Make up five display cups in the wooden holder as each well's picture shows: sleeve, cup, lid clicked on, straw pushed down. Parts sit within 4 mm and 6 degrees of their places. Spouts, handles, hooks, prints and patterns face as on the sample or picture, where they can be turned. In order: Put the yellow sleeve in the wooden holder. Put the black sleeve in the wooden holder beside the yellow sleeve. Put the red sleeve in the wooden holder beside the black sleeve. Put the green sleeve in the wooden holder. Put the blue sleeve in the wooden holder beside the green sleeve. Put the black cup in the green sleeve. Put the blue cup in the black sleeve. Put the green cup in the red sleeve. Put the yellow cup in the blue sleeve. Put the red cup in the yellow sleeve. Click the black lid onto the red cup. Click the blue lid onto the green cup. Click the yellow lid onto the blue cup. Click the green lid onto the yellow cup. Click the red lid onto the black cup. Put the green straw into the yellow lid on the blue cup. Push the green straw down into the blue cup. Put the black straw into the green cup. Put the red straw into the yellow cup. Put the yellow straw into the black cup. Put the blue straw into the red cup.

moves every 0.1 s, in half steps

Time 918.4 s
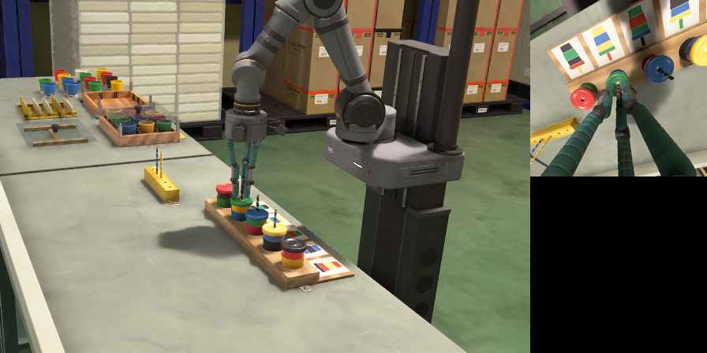C520 R496653643499600499573499431017e535534649

hold
hold
R500486500
R500470500
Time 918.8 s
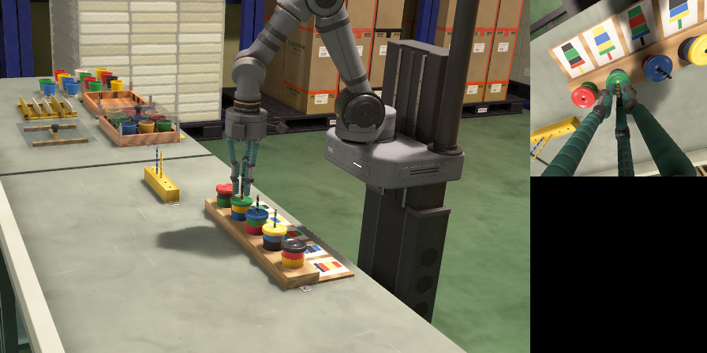C520 R496651643499600499573500431017e536534649

R500454502
R497444506
R478450522
R458466543
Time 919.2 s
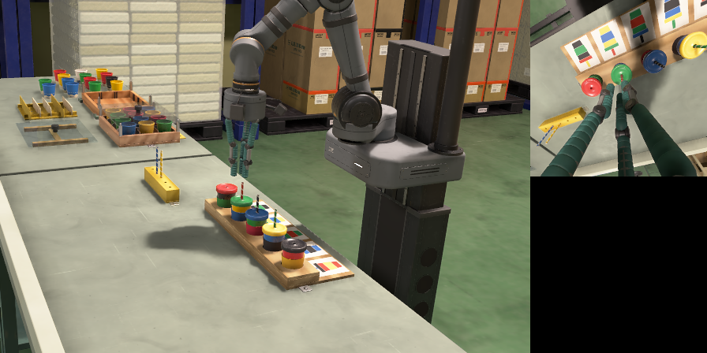C520 R493640646499600499573500431017e541531651

R438482560
R428492570
R426498574
R428500574502500500500
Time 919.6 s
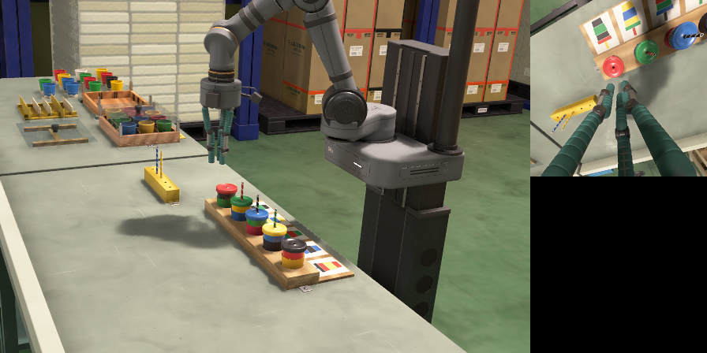C520 R478639661500600499573499431017e529533658

R428500574
R426500574
R426500572
R426500572e440530542
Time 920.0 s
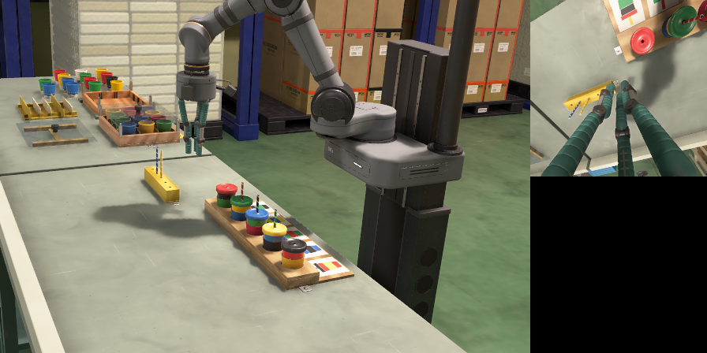C520 R461638677500600499573499431017e515537668

R426500574
R428500572
R428504574
R431510569
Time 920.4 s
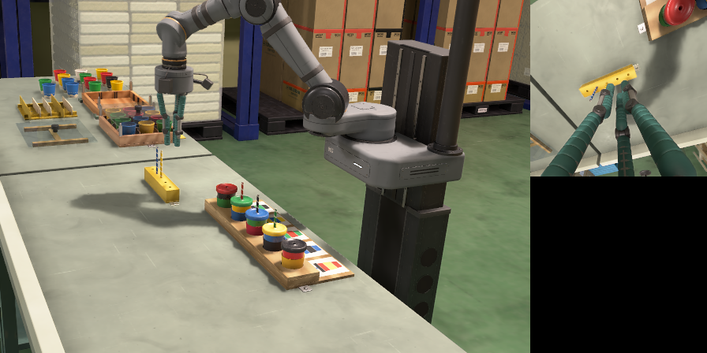C520 R445639694500600499573499431017e501544679

R446516553
R463520536502500502500
R480520519
R493514505
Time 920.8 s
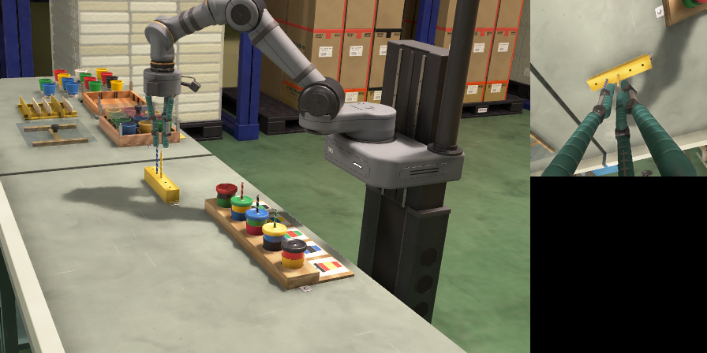C520 R438643700500600500573500431017e493551686

R498506502
hold
R500500500500500500500
hold
hold
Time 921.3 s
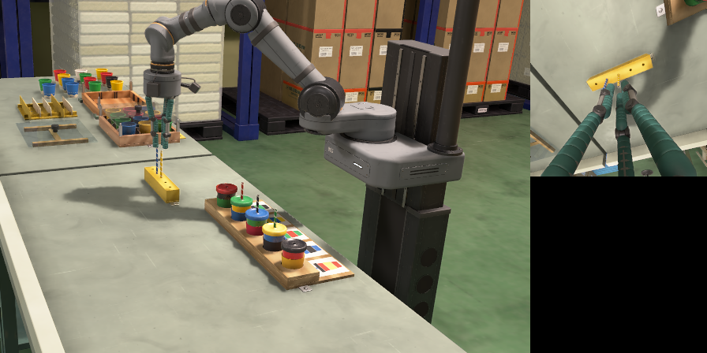C520 R438644700500600500573500431017e492551686

R500510500
R500520500
R500532500
R498538498
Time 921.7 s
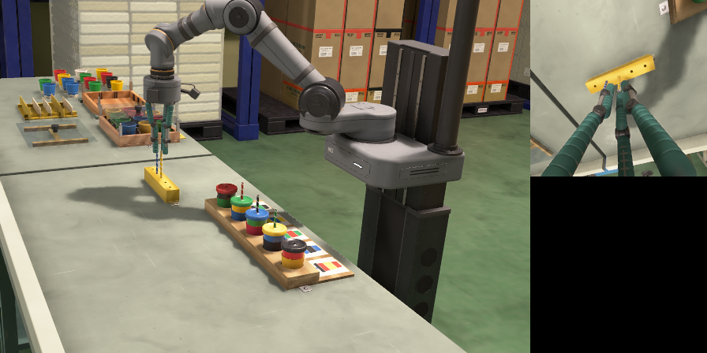C520 R438649700500600500573500431017e491552686

R500532498
R500520500
R500508500
hold
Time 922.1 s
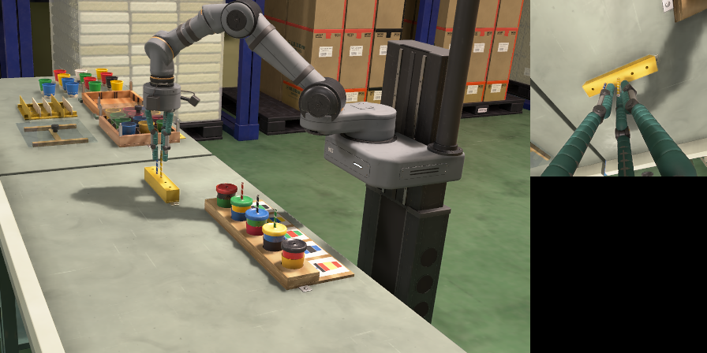C520 R438653700500600500573500431017e490554686

hold
R500500500500500500490
hold
hold
hold
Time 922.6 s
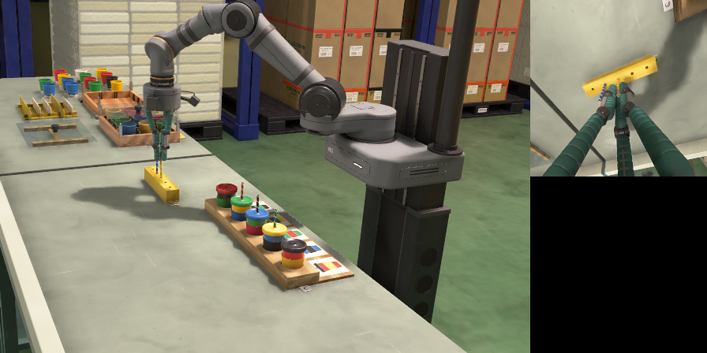C520 R438653700500600500573500431005e490554686

hold
hold
R500484500
R500466500
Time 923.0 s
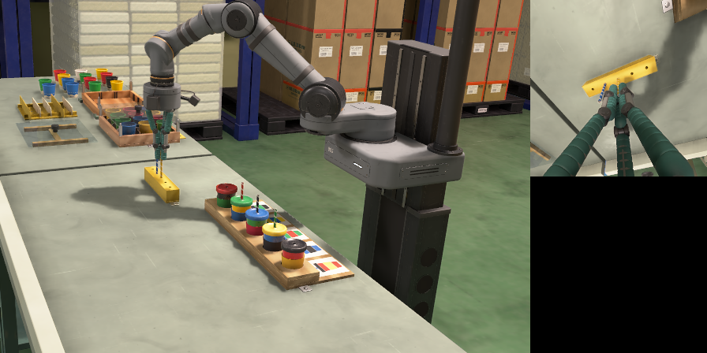C520 R438651700500600500573500431005e490554686

R500444500
R504430499
R519436485
R540452469
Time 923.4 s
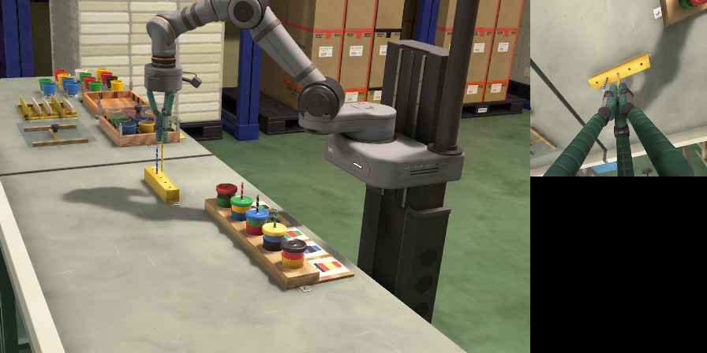C520 R440638699499600500573500431005e495548685

R562464448
R579472437
R586480432
R588484431
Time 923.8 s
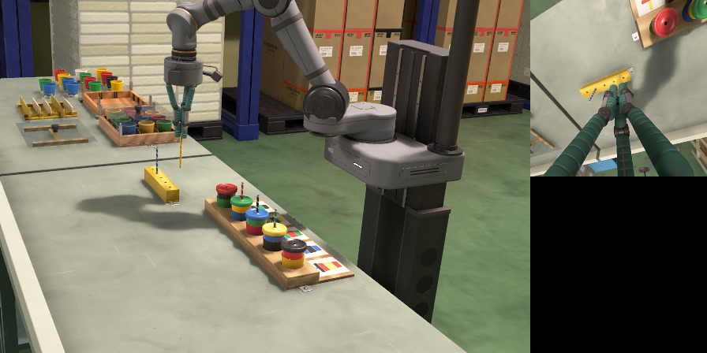C520 R455632687499600500573501431005e511538675

R587484433
R586486432
R586490432e578480451
R583494434
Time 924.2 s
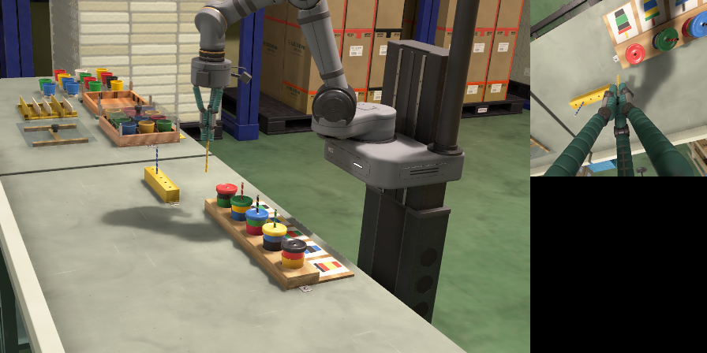C520 R474629672498600500573501431005e529532664

R569502445
R548512462
R526518480
R512516492
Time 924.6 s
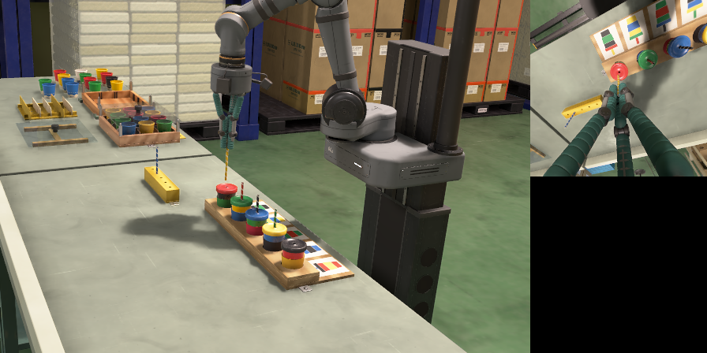C520 R486630663499600500573501431005e539530659

R503510496
hold
R500500500
hold
hold
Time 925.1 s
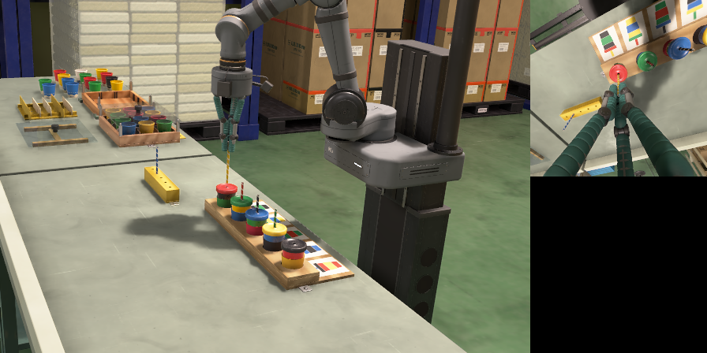C520 R486632663500600500573500431005e538530659

R500506500
R500512500498500500500
R500516500
R500518502
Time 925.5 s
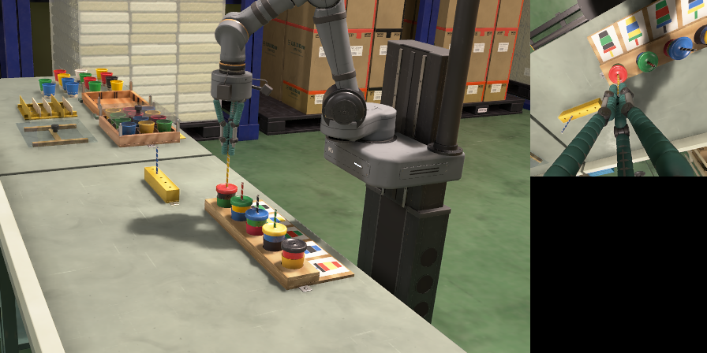C520 R486634663500600499573499431005e537530659

R500524500
R500530500
R500542500
R500554498
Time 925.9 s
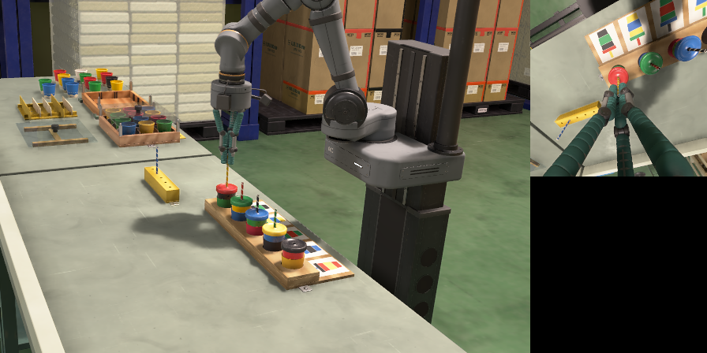C520 R486642663500600499573499431005e533532659

R500558498
R500552500
R500540500
R500528500
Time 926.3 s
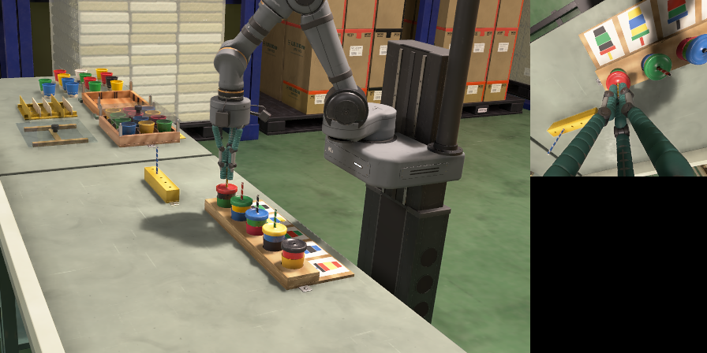C520 R486651663500600499573499431005e527534660

R500518500
R500512500500500500511
R500508500
hold
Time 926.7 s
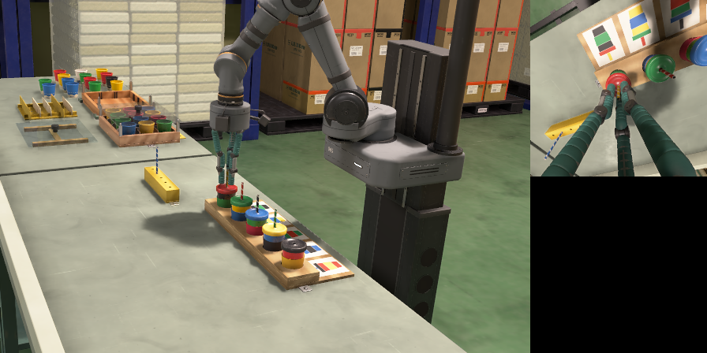C520 R486653663500600499573499431017e525535660

hold
hold
hold
R500490500500500500503
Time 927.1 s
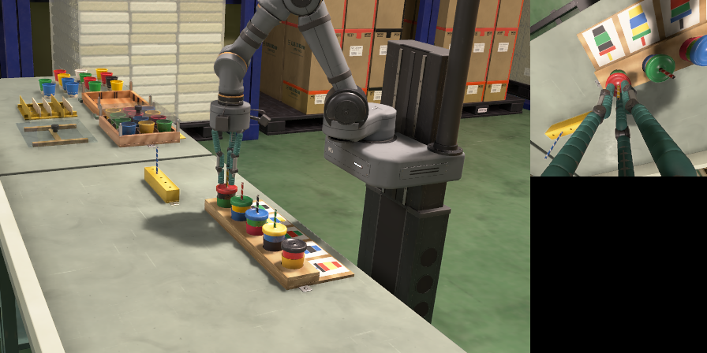C520 R486653663500600499573499431017e525535660

R500478500
R500460500
R500448500
R495448505
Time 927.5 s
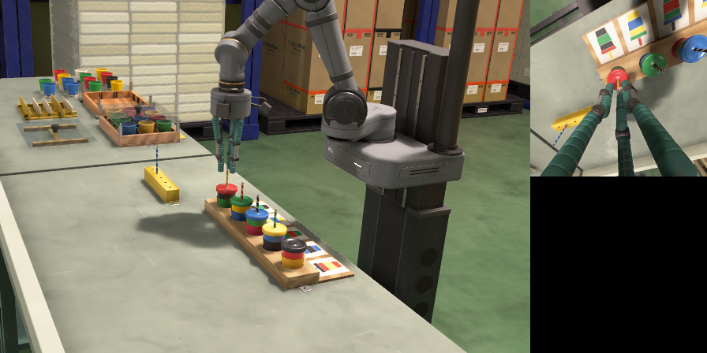C520 R486644663500600499573500431020e531533659

R490460508
R487486514
R485506516502500500500
R490514510
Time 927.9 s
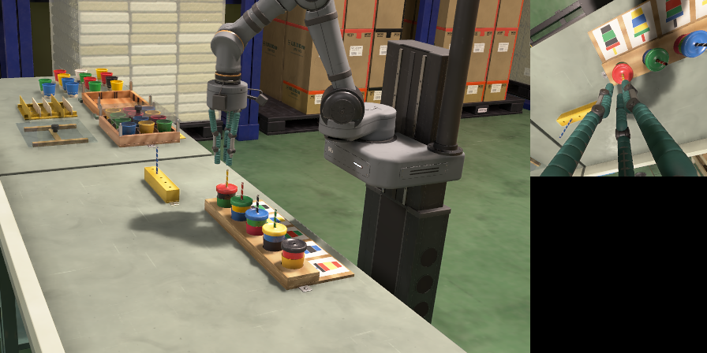C520 R483641666500600500573500431020e531532661

R495514503
R500514500
R500514500
R500512500
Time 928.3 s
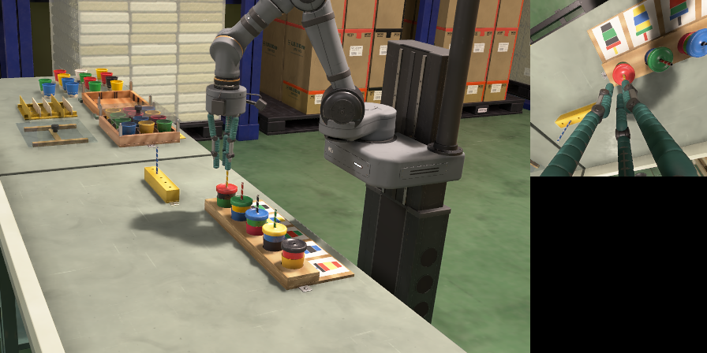C520 R483644666500600500573500431020e528533661

R500508500
R500508500
hold
hold
hold
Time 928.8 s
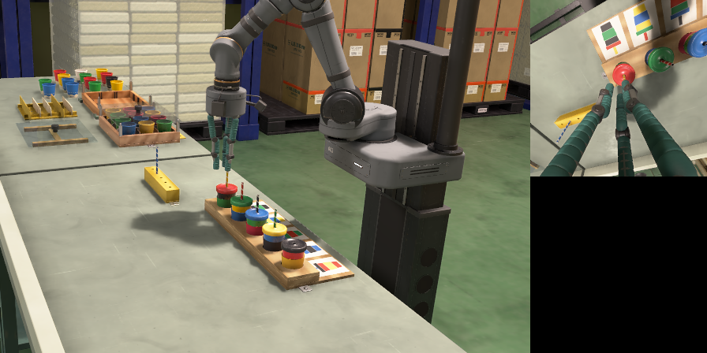C520 R483645666500600500573500431020e528533661

R500490500
R498476502
R488466510
R476466522
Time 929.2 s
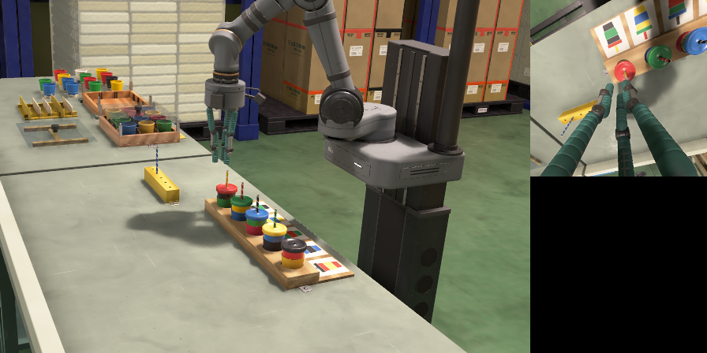C520 R481639667499600500573500431020e530532661

R451476544
R430488560500500498497
R423498567
R423502567
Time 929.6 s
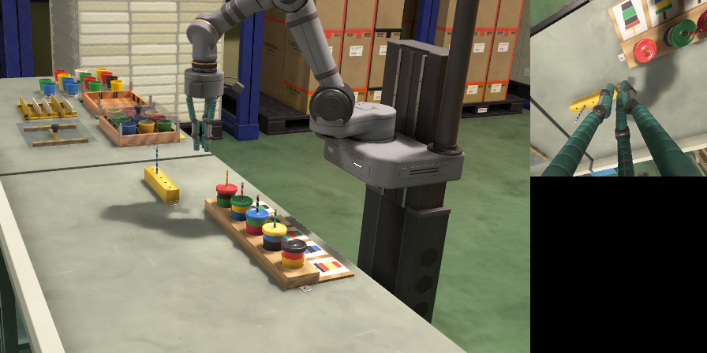C520 R466637680501600500573499431017e519535669

R425502568
R422502569
R422504569e437538545
R422506569
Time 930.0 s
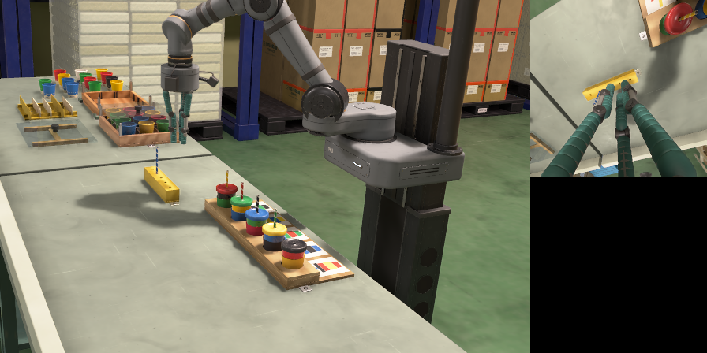C520 R449638695501600500573499431017e504542679

R425510566
R429514564
R444520551
R462522532
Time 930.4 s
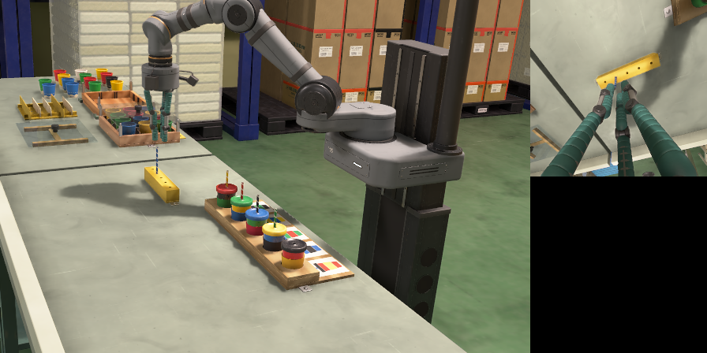C520 R436641708501600500573499431017e491552690

R479518513
R493514505
R498508502
R500502500500500502500
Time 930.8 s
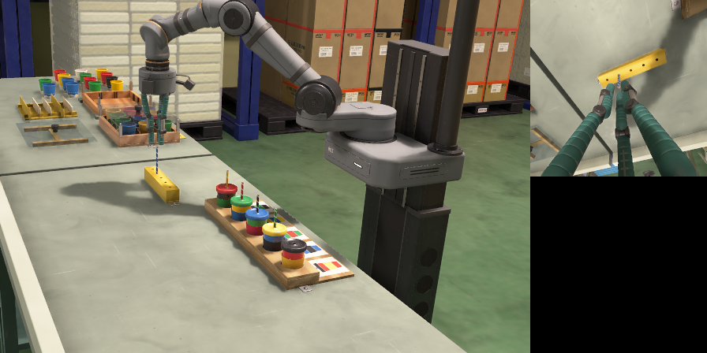C520 R434644709500600500573500431017e488554692

hold
hold
hold
hold
R500510500
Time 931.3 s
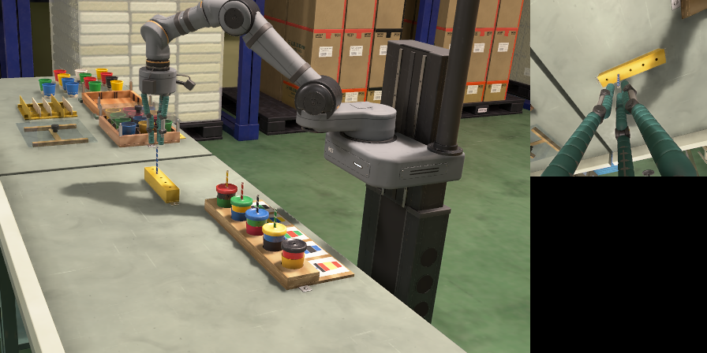C520 R434644709500600500573500431017e488554692

R500520498
R500532498
R500538500
R500532502
